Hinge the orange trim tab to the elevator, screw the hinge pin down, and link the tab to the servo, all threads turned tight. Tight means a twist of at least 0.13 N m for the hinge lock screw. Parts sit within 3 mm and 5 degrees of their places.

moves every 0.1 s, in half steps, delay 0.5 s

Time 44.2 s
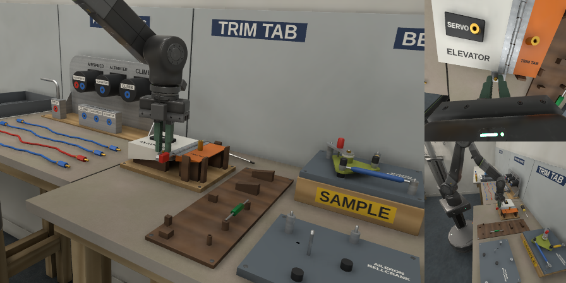C517 R475568446500600500600500497013e417445414

R498498499500380500500
R498498499501380498500
R500498497503380500500
R498498496500388500487
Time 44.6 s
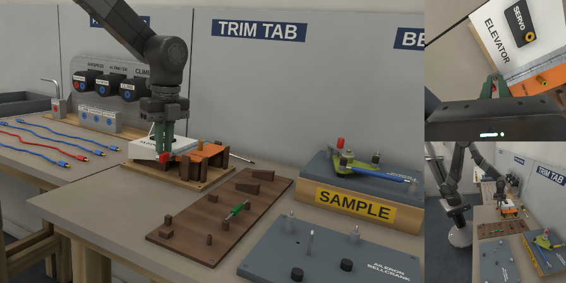C517 R475568446500600500565500576013e417445414

R504498498500428500500
hold
hold
hold
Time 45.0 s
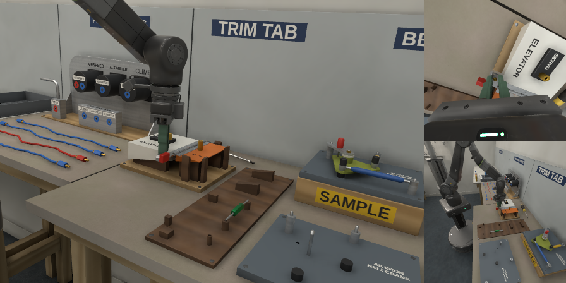C517 R475569446500600500482500598013e417445413

hold
hold
hold
R500500497500548500500
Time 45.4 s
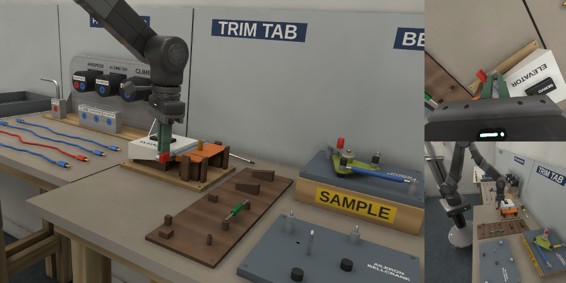C517 R475568446499600500452500588008e417446414

R500500497500598500500
R500500497498620499500
R500500497498622499500
R498500496500622500500
R498500496500622500500
R498500496500622500500
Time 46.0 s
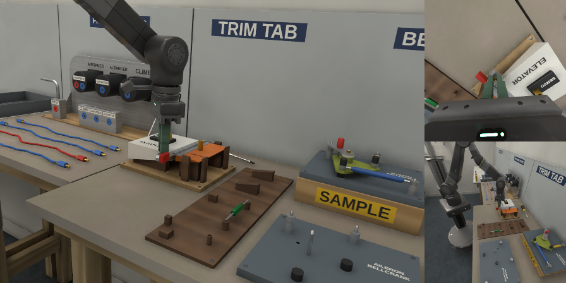C517 R475568446499600501484499599007e417445413

R498500496500622500500
R498500496499622502500
R498500496499622502500
R498500496499622502500
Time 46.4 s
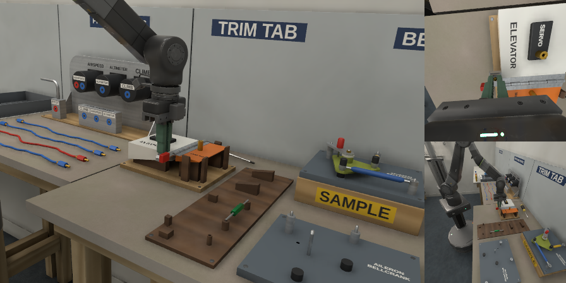C517 R475569446500600501575499566007e417445413

R498500496500622500500
R498500496498622499500
R498500496499622502500
R498500496499622502500
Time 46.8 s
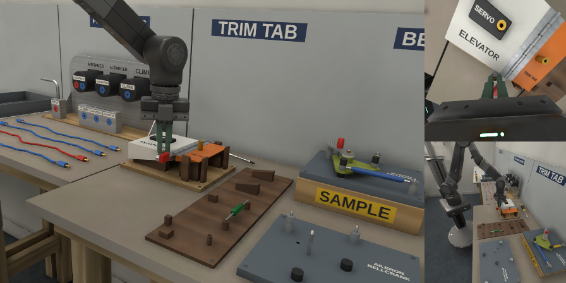C517 R476569446500600501600500495007e417445413

R498500496500622500500
R498500496500622500500
R498500496500622500500
R498500496500622500500
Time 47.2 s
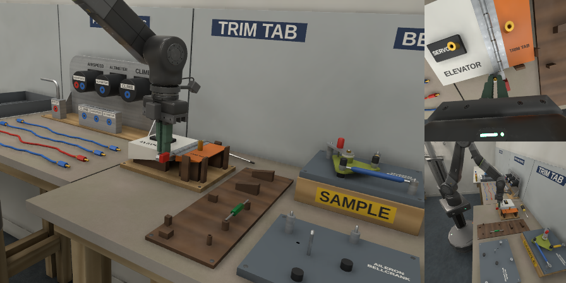C517 R476569446500600500558500419007e417445414

R498500496500622500500
R498500496500622500500
R498500496500622500500
R498500496500622500500
